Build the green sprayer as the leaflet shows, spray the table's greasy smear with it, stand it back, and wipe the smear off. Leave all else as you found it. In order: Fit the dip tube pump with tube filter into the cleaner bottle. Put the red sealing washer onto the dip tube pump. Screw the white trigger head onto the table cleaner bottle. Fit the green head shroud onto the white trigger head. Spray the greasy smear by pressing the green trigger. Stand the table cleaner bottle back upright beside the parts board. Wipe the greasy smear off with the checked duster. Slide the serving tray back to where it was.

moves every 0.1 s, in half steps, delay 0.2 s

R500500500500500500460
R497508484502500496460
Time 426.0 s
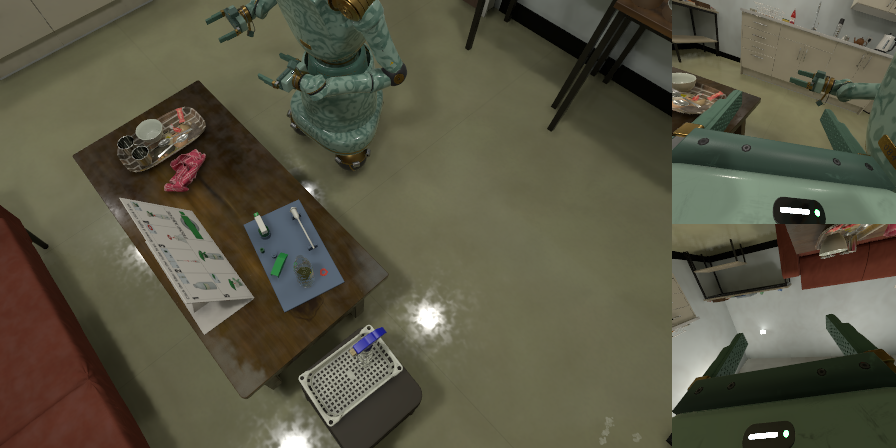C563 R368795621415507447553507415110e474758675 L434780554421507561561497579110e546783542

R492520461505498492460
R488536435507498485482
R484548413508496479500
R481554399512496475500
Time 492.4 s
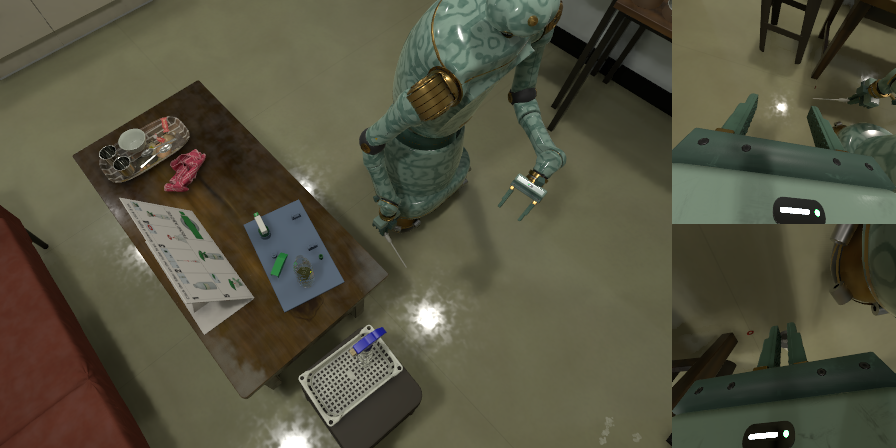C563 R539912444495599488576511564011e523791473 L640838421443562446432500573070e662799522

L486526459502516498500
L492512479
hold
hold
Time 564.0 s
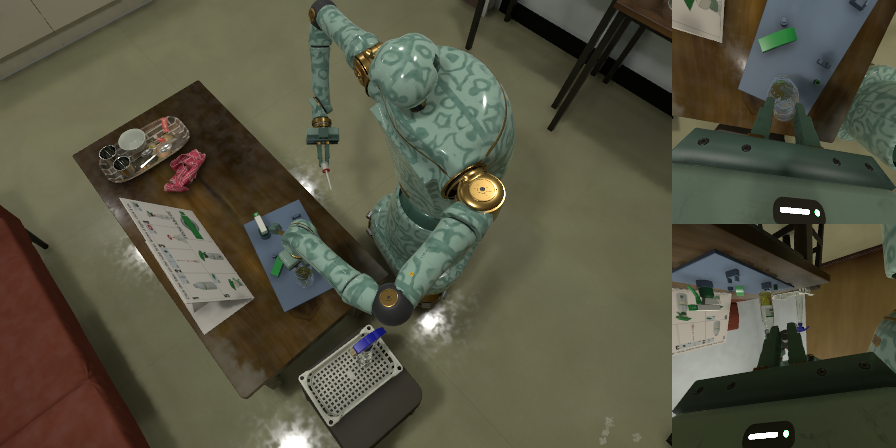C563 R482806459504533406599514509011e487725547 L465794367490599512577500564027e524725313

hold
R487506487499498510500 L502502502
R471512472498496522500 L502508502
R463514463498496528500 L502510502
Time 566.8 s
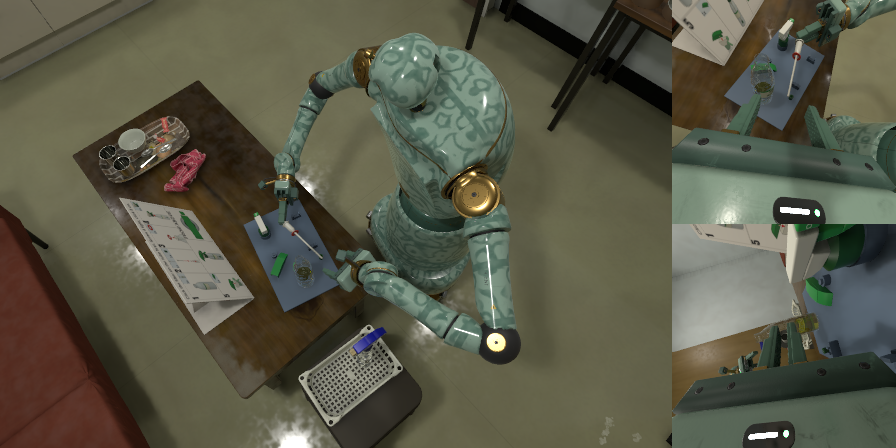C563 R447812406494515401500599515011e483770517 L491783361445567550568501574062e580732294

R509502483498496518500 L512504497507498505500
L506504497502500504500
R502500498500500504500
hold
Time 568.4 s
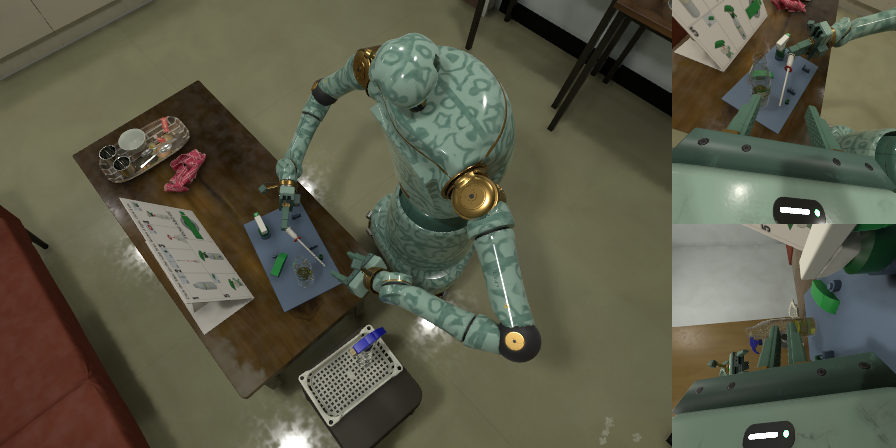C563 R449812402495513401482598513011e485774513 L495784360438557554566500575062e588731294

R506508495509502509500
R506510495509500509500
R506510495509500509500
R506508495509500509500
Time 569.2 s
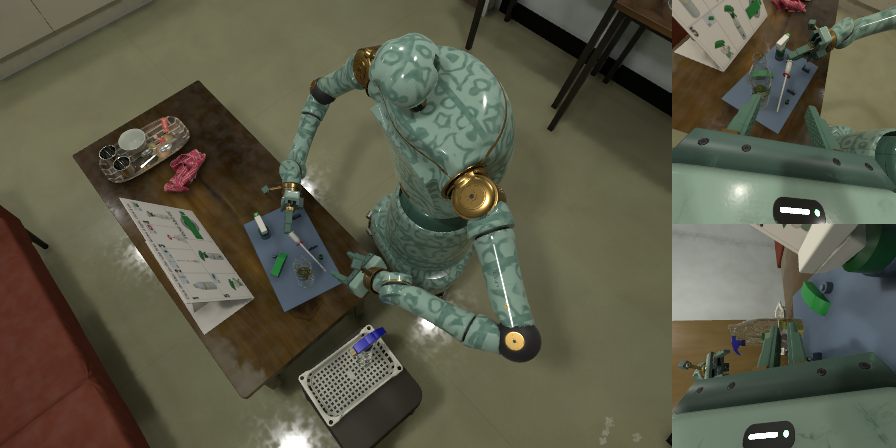C563 R451816400492523403471593524011e483773513 L495784360438557554566500575062e588731294

hold
R500498500
hold
hold
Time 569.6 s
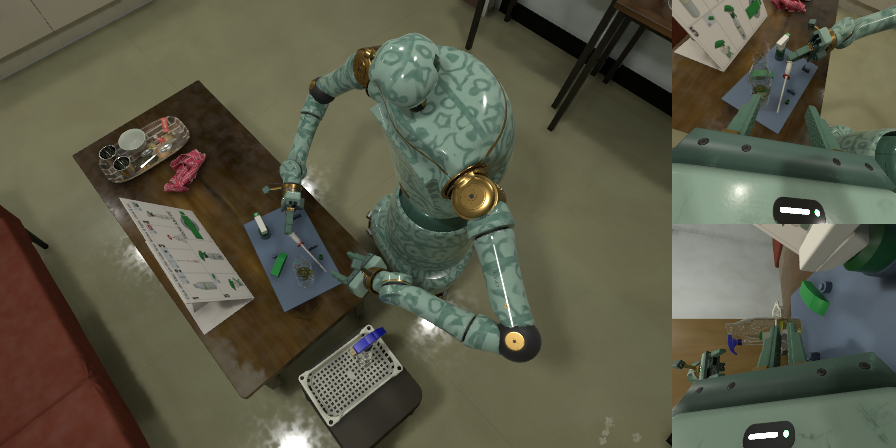C563 R451816400492524403469592525011e483772513 L495784360438557554566500575062e588731294

R504500498
R505502493502500502500
R505500493502500504500
R506496495504500504500
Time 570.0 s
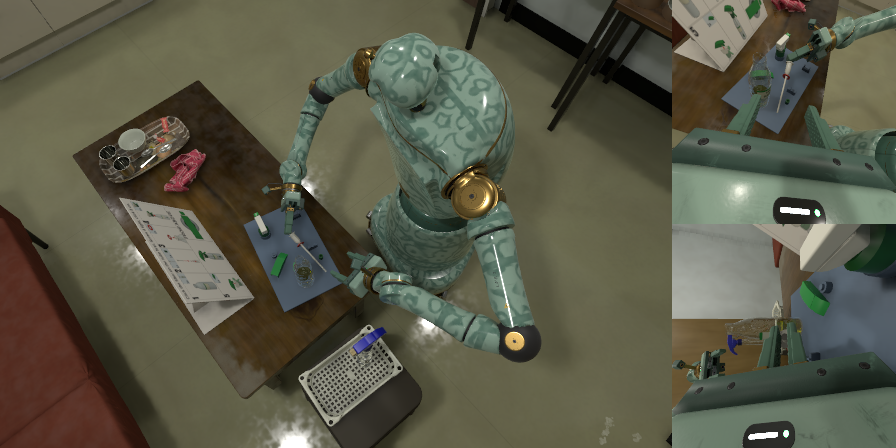C563 R451816400492524403469592525011e482772513 L495784360438557554566500575062e588731294

R506490495507500505500
R507484493509500509500
R507480491509500511500
R509480493509500509500
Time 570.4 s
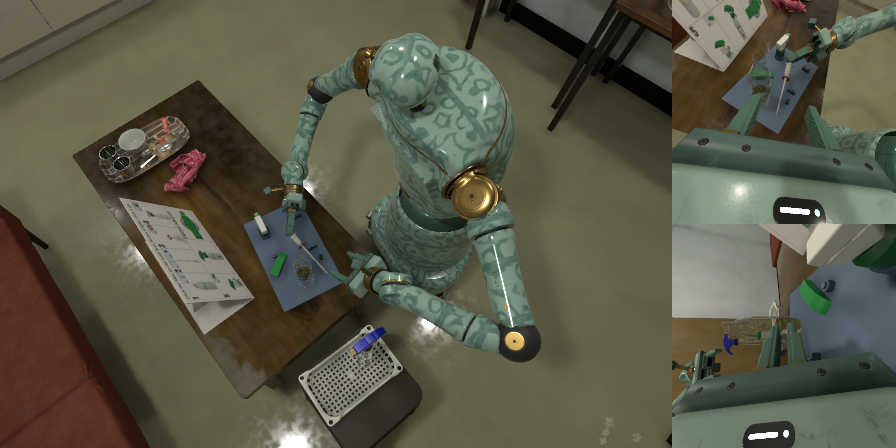C563 R453816399491527404466590529011e480771513 L495784360438557554566500575062e588731294

R509480493509498509500
R509480491509498509500
R509480491509500509500
R509480491511500509500
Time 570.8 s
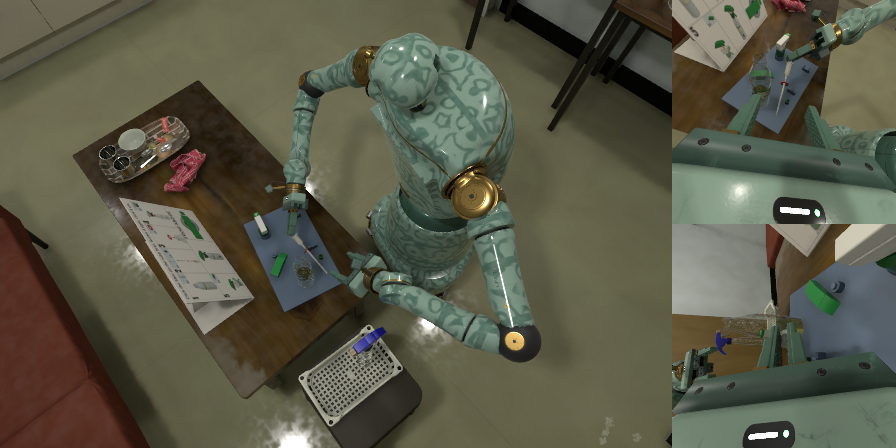C563 R454812397489533406459584535011e473764514 L495784360438557554566500575062e588731294

R509482491511500509500
R509482491511500511500
R513480489511500511500
R515480487511500511500
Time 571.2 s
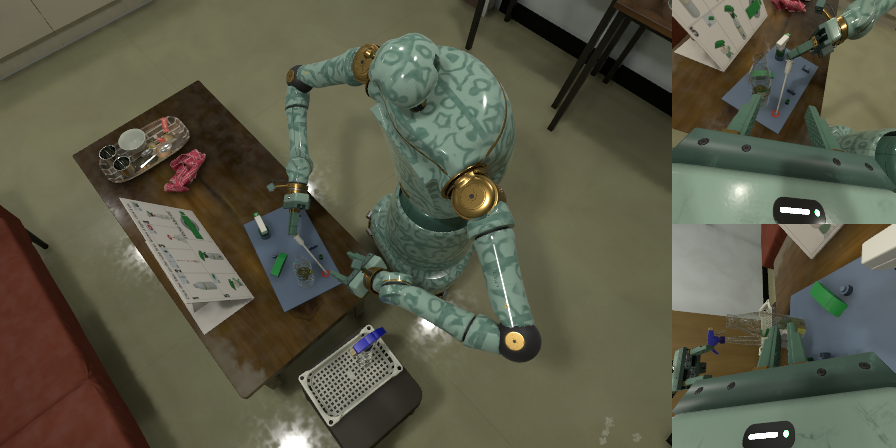C563 R456808395486539409453578541011e465756511 L495784360438557554566500575062e588731294

R515480487513500513500
R515480487513498513500
R517480484513498513500
R517480482513500513500
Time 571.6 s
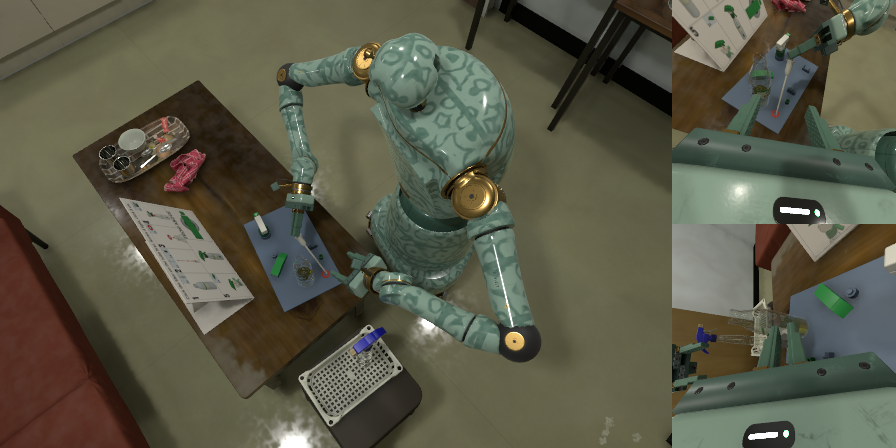C563 R459804392482546413446570548011e458749506 L495784360438557554566500575062e588731294

R517482484511500511500
R513486489509500509500
R507492493505500506500
hold
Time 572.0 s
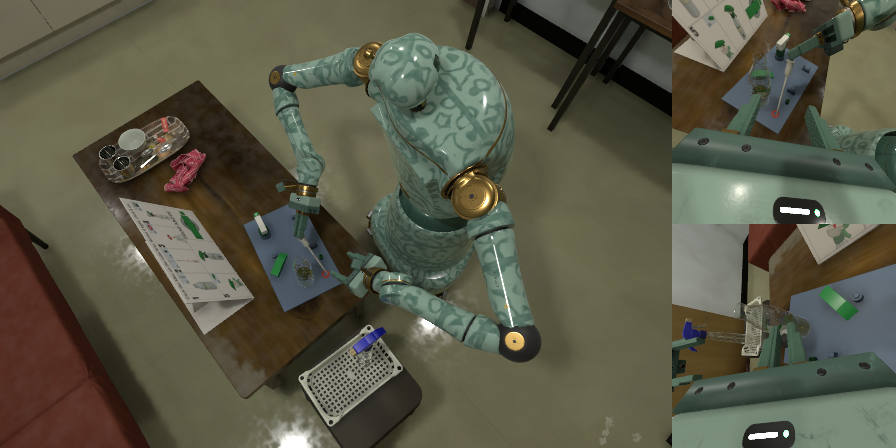C563 R462800389478552417440560553011e453745499 L495784360438557554566500575062e588731294

hold
hold
R507484493505500506500
R513470489509500509500
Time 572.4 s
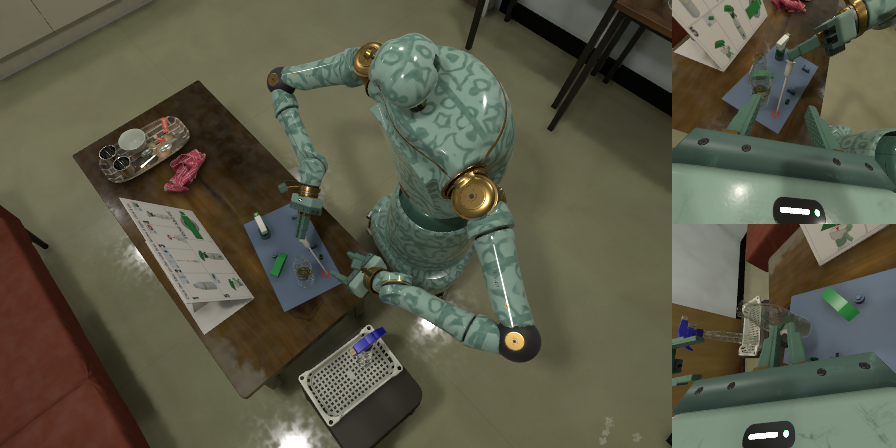C563 R463799388477553418438557554011e453745497 L495784360438557554566500575062e588731294

R515466487511498511500 L502498500
R517464484511498511500
R517464484511498513500
R517466486513498515500
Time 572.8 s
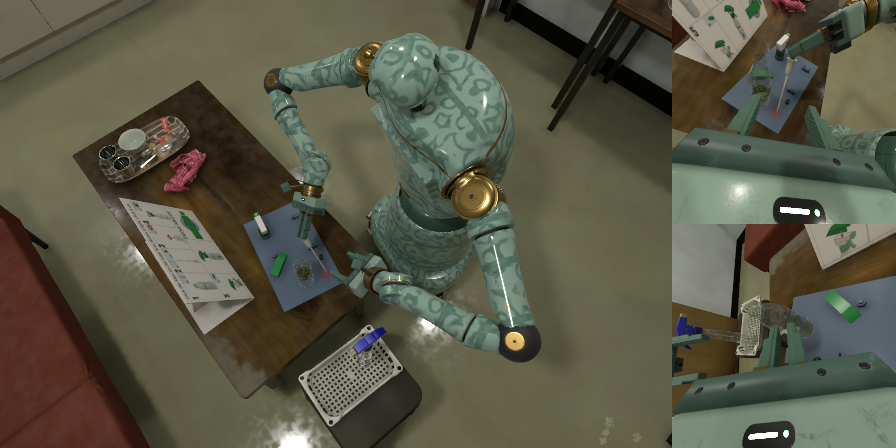C563 R465794386474556421435550557011e450742492 L495784360438557554566500575062e588731294

R521466490516498519500
R523466492518496521500
R524472498522496524500
R525478506524496526500
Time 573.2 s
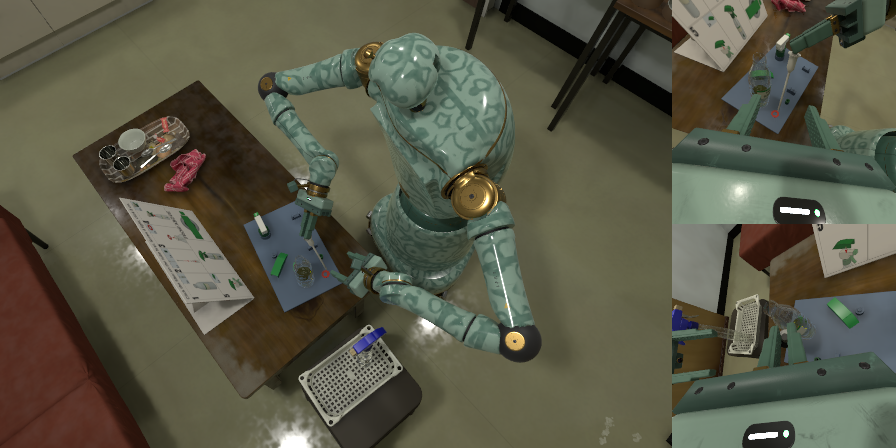C563 R469787383469560426429536560011e448737483 L495784360438557554566500575062e589731294

R525486508522496526500
R523494508520498524500e505490441
R514506505516500517500e506498455
R508516503509500507500
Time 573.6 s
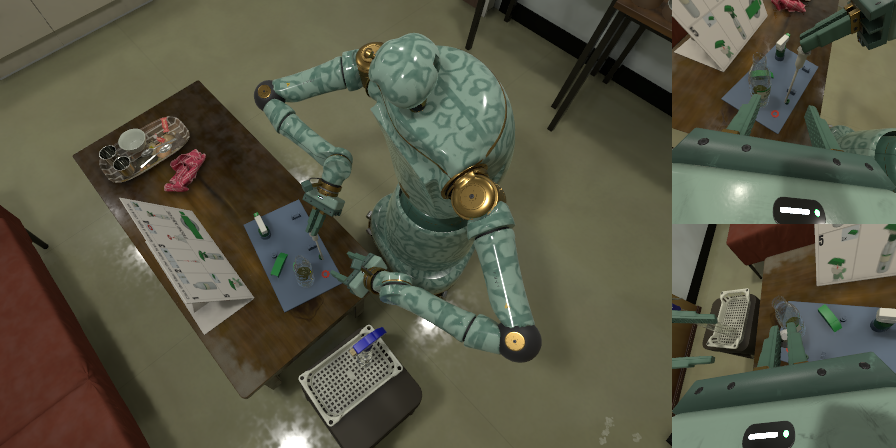C563 R474782384459565436422512561011e447733470 L495783360438557554566500575062e589731294

R504514502
hold
hold
hold
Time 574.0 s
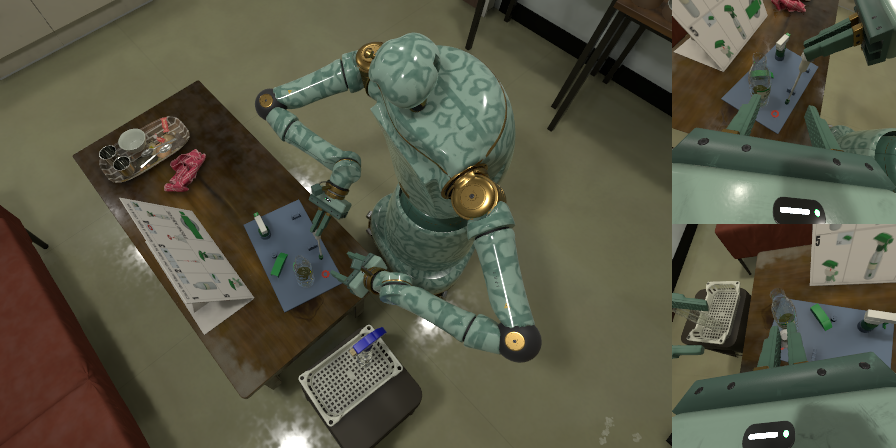C563 R476784385454566440421501562011e448734464 L495784360438557554566500575062e588731294

R500504502
R500508502
R498510502500500502500
R498510502
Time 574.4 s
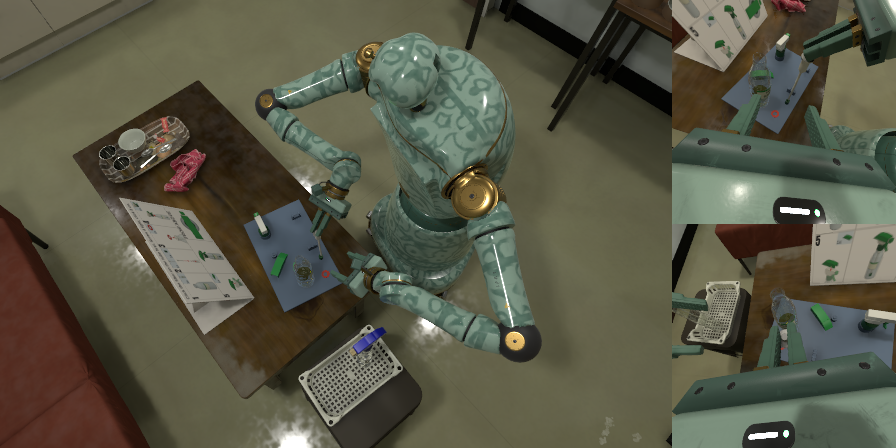C563 R476784385454566440421501562011e448734464 L495783360438557554566500575062e589731294

R500510502
R502508502
R502508502
R500510500
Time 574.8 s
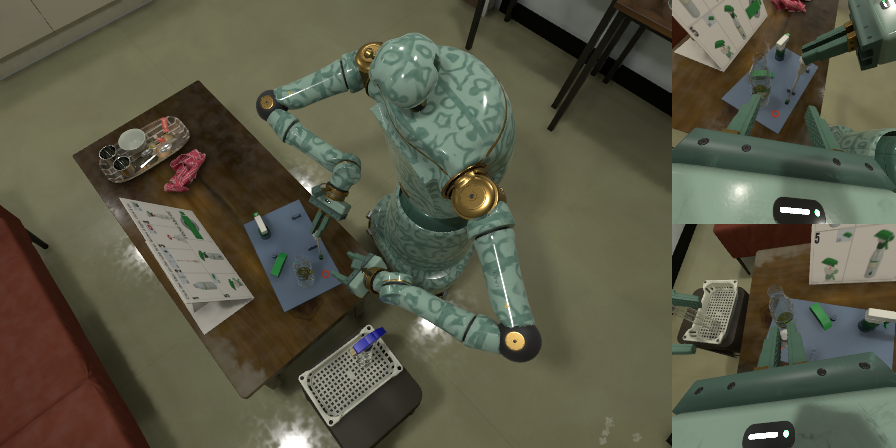C563 R476787385454566441421500562011e448736465 L495783360438557554566500575062e589731294

R500510500
R500510500
R502510502
R502510502
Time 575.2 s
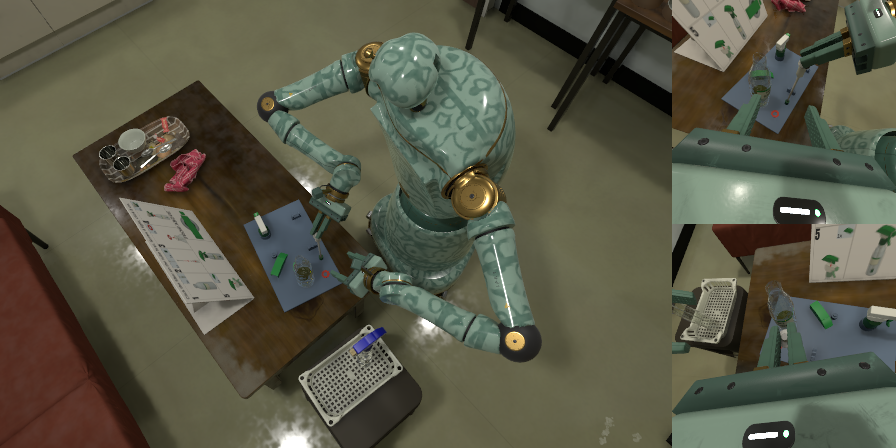C563 R476789385454566441421501562011e449737465 L495784360438557554566500575062e589731294

R500512502
R500516500
R500500500500500500500
R500498502502500498500
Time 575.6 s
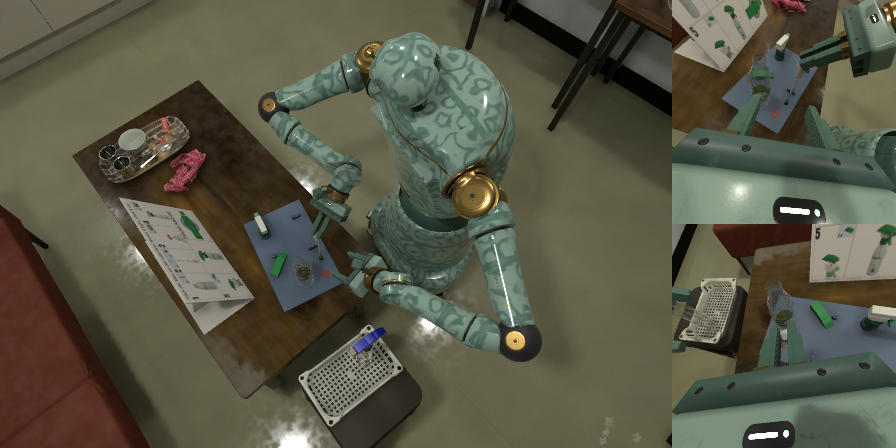C563 R476790385453565440421500562011e449738465 L496783360438557554566500575062e589731294

hold
hold
hold
hold
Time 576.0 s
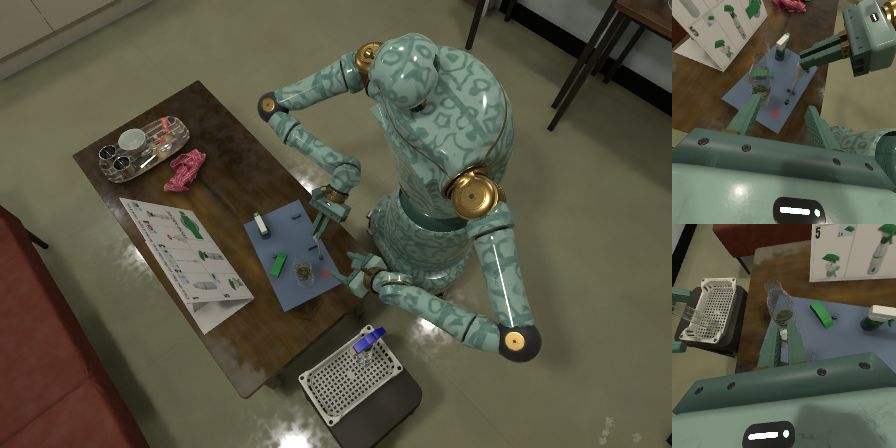C563 R476790385454565440421501562011e449738465 L495784360438557554566500575062e589731294

R500470500502500500500
R498436496502498500500
R493408487502496500500
R488388479500494500500
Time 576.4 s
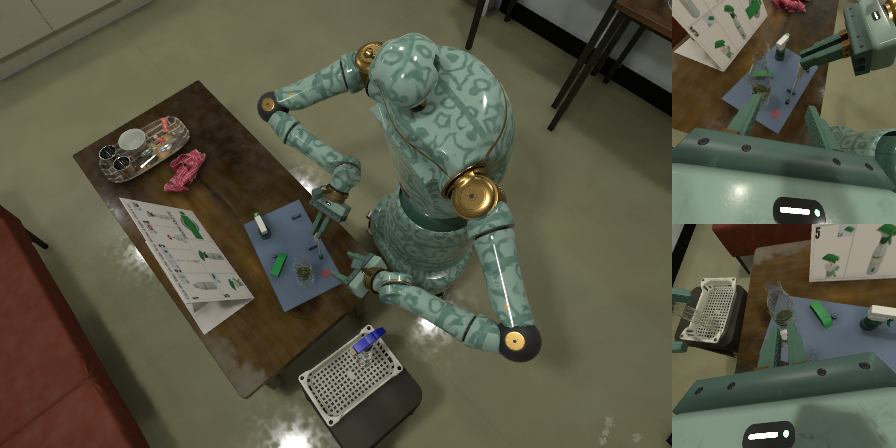C563 R476788385454566440421501561011e449736465 L495784360438557554566500575062e589731294

R484378473500492500500
R483378469500490500500
R479380464500490500500
R474388458500492500500
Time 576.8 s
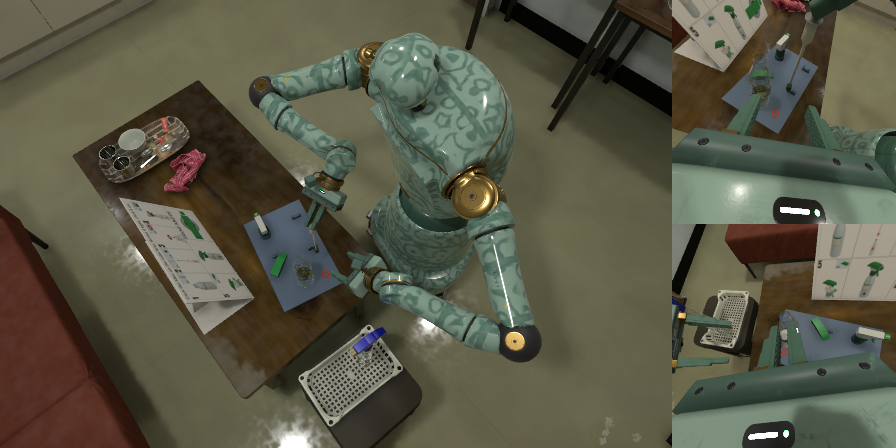C563 R473765381457566439418500558011e446720465 L495783360438557554566500575062e589731294

R470410450500492500500
R467442447500492500500
R472482456
R481510472498498500500
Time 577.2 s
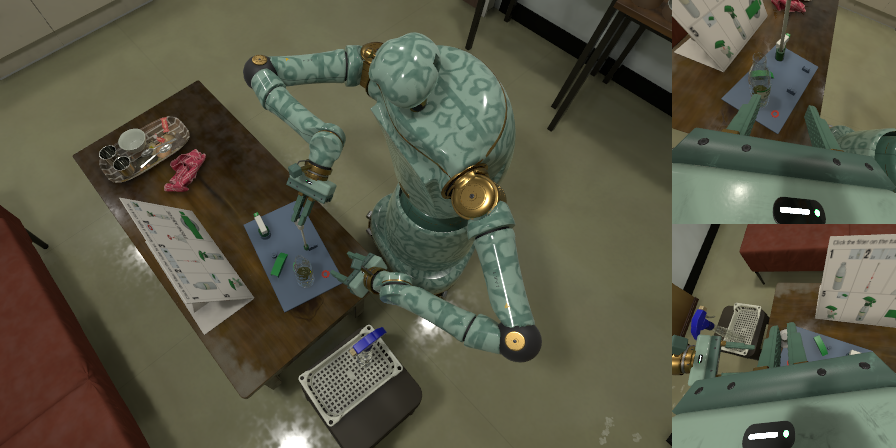C563 R468742371461567437415500552011e446704465 L495783360438557554566500575062e589731294

R493514489
hold
hold
R500500500
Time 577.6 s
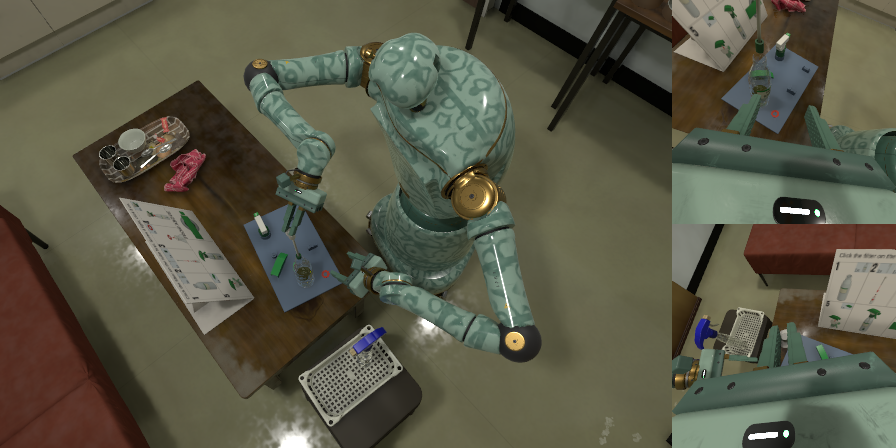C563 R463741365463567436414500550011e447706462 L495784360438557554566500575062e589731294

R500502500
R500508504
R499516506
R498528504
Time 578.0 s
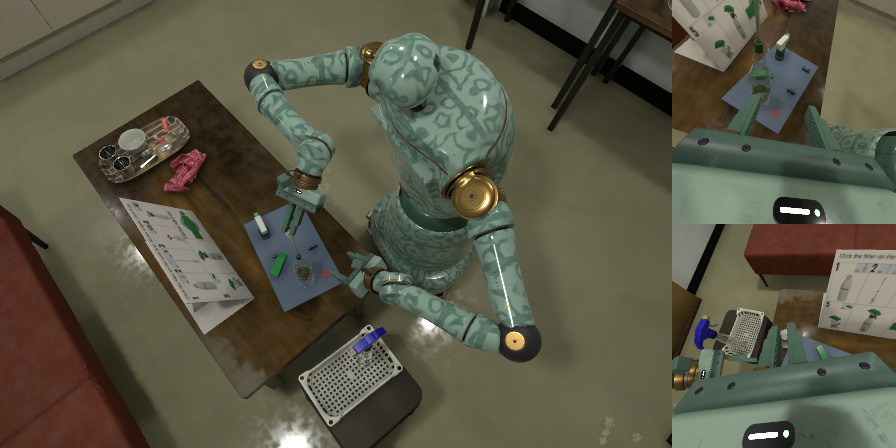C563 R463741364463567436414500550011e447706462 L495783360438557554566500575062e589731294

R500538502
R502546502
R502552502
R500566502
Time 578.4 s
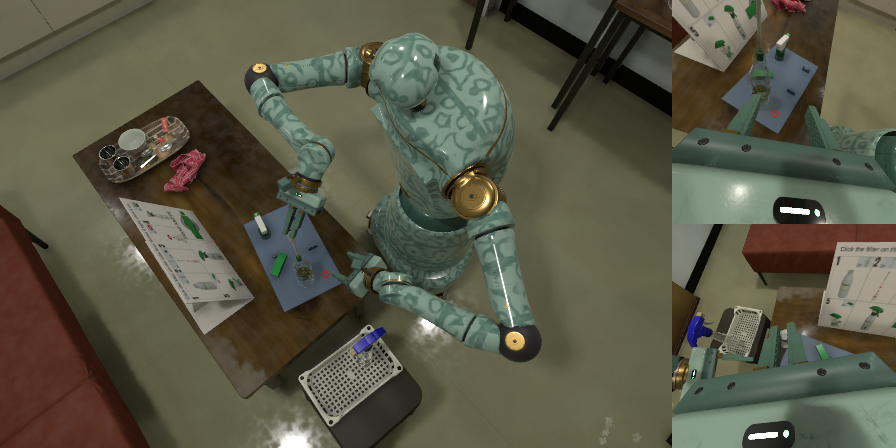C563 R463747365463567436414500550011e446710463 L495784360438557554566500575062e589731294

R500578500
R502582502
R502578502
R500564502
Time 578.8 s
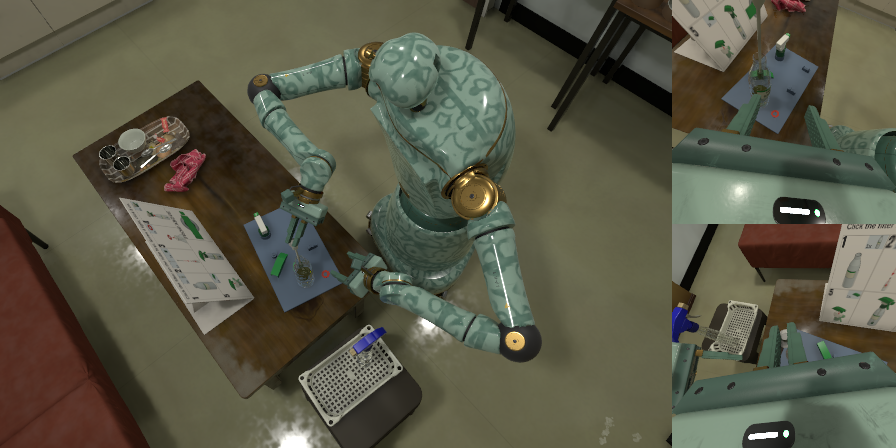C563 R463761365463567436414500550011e446720463 L495783360438557554566500575062e589731294

R502550502
R502526502
hold
hold
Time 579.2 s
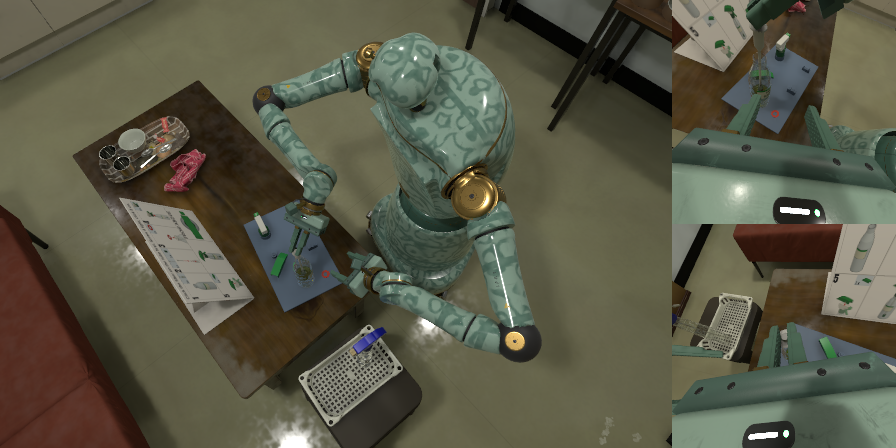C563 R463776365463567436414500550011e448730463 L495783360438557554566500575062e589731294

R498506502
R498516502498500500500
R498524502
R500526502
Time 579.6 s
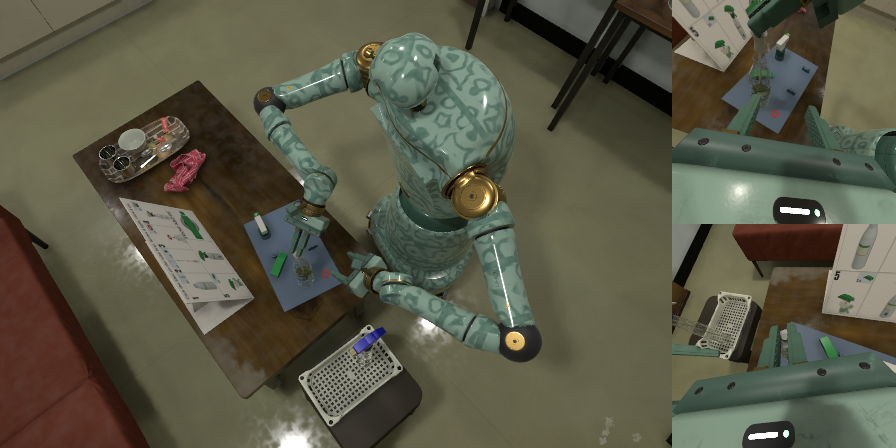C563 R463778366463567436414500550011e448731463 L495783360438557554566500575062e589731294

R500528502
R500530502
R500528500
R502526500
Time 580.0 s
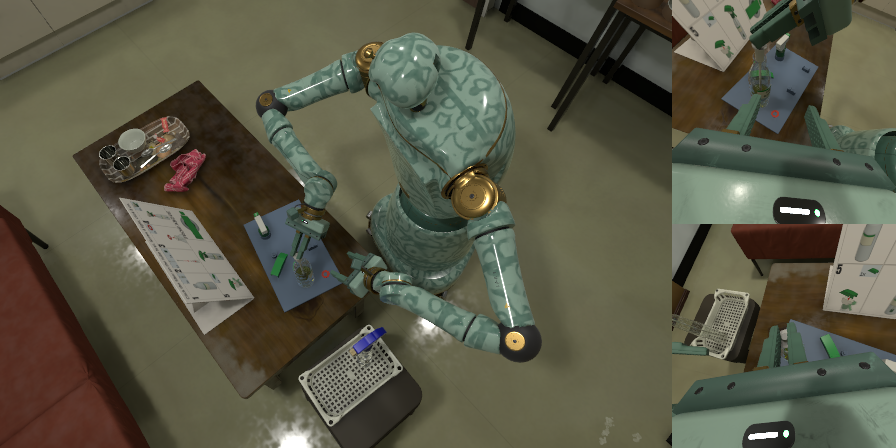C563 R463784366463566435414501550011e449735464 L495784360438557554566500575062e589731294

R502516502
R500504502500500500521
R500504502
hold
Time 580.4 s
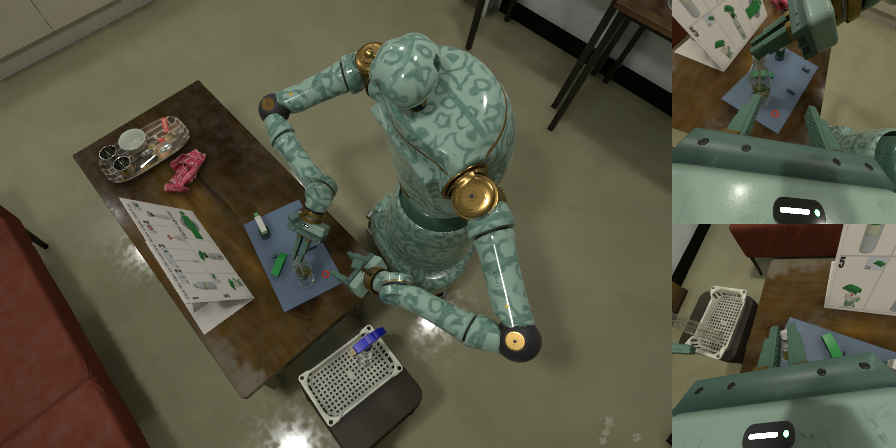C563 R463788366463566435413501550011e449739464 L496783360438557554566500575062e589731294

hold
hold
hold
R500498502502502500518 L500502500500500500473
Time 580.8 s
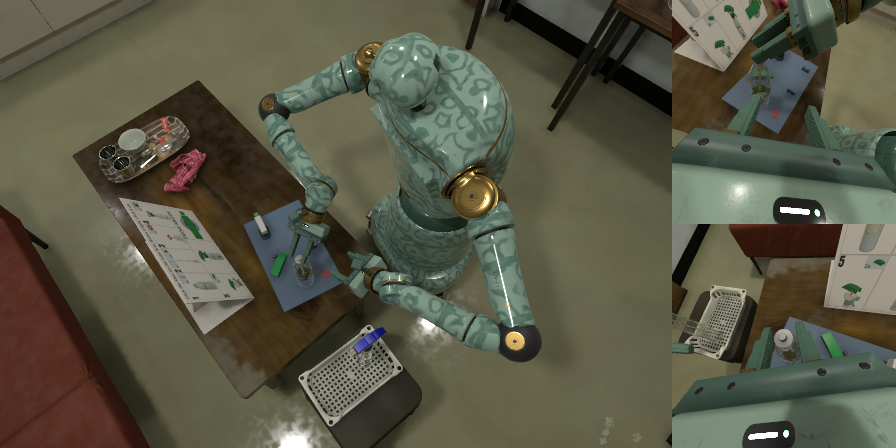C563 R463789366463566435414501550032e450739464 L496783360438557554566500575062e589731294

R493482509501510494500 L498522504500496500500
R486470519499524488500 L495544510500494500500
R473490535498544478500 L493558515500492500500
R462518548499560470500 L491568513500490500500
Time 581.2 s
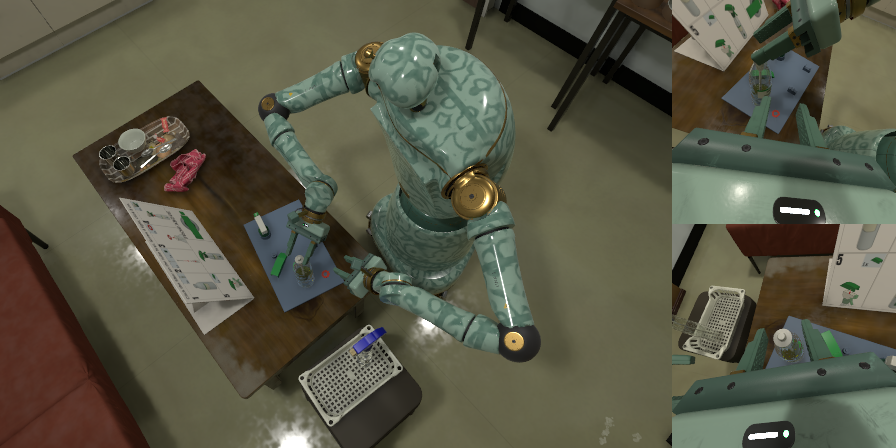C563 R462787367462567436415502553050e449738464 L495786360438557553565500576035e588732294

R457532556501570464500 L491574513500490500500
R457534556501572464500 L491576513500490500500
R457536556499572464500 L491574515498490500500
R457536558499574464500e501506514 L491574515498488500500e508576543
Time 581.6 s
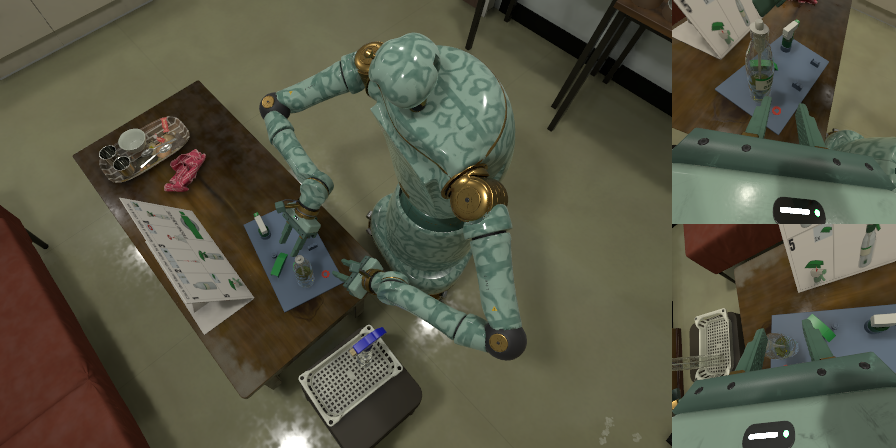C563 R455789376454576454446518582050e450741467 L493800363435557549560500580035e585744298

R455534558501572464500 L487570515500490498500e513576551
R457534556501572464500 L483564516500492498500e509572551
R457536558501572464500 L481550516498494500500e502558546
R457536558501570464500 L479538514498494500500e497544538
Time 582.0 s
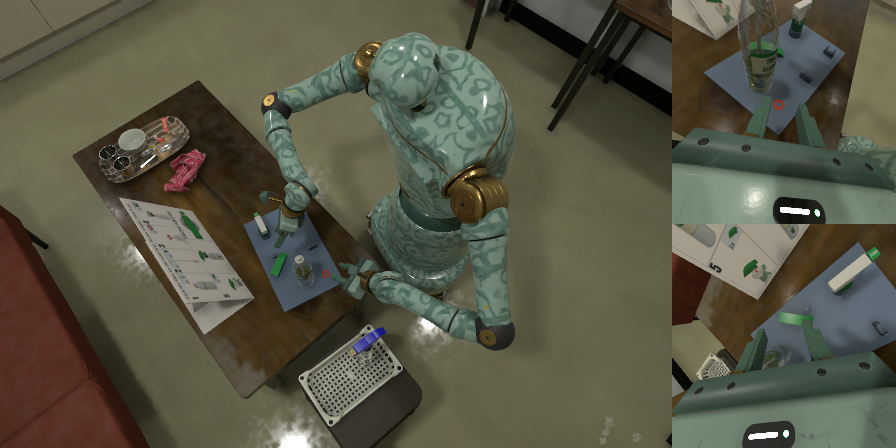C563 R445797388458588478503526597050e450743471 L491817366431558544554500584035e586760307

R457532556499570464500 L481528512e493536535
R459534556499570464500 L479526514e491532531
R462532550499564468500 L477522514e484526525
R468528543500554474500 L477518514e480520520
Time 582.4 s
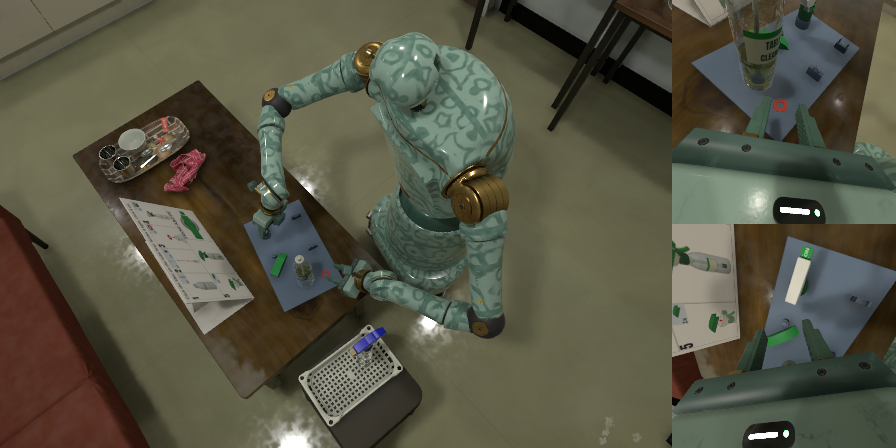C563 R435805401478597496559517579050e450744475 L486826370430558542551500586035e585770315

R479532530500536482500 L479516514
R487534517499520490500 L479514512
R495522507500510496500 L487508507
R498506502
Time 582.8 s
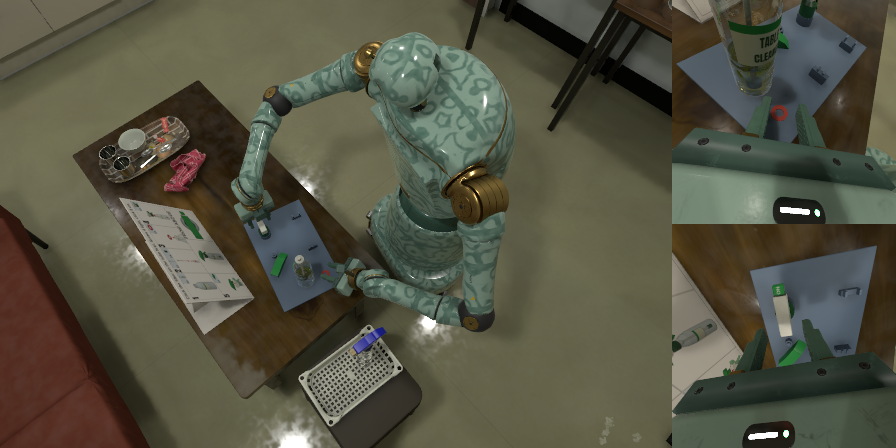C563 R428813410498600500587502549050e451745478 L481831373430558541551500586035e581775320

hold
hold
L502510500
L502522498502498502500
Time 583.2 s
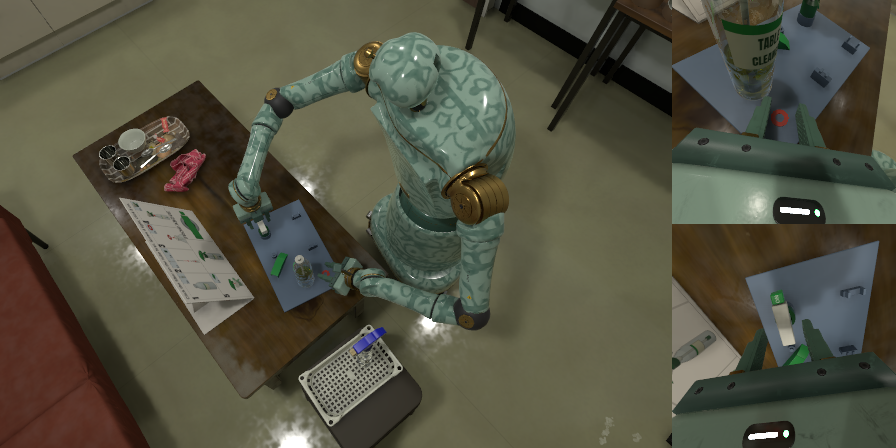C563 R427816411500600500589500545050e451747478 L480832374430558541551500586035e579776321

L502522498
L502514500500500500500
hold
L502504498
